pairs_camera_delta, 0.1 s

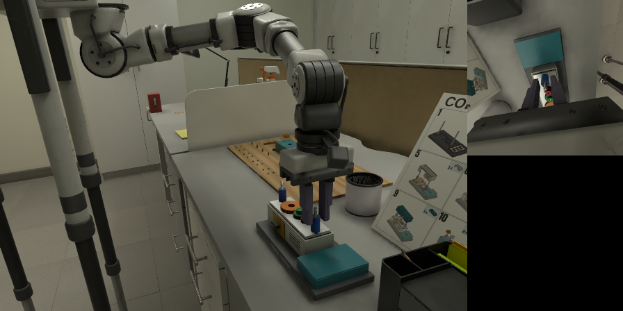R 141 102 560, 7 95 32, -95 16 -28, 22. Base. Camera 382, -7 -94 -32

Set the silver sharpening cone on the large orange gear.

position x=-2 y=-32 z=-9 | base forward=+0 left=+0 turn_left=+0.0
